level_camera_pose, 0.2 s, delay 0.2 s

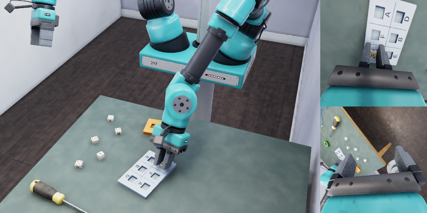R -388 529 1042, -12 86 -49, -55 36 75, 94. L 8 741 710, -25 90 -35, -82 0 58, 17. Camera 778, 0 61 80, 100 0 0
R403632510488586451445536575094 L502685427475590465418500558017

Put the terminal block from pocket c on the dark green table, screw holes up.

L507679435475590465418500558000
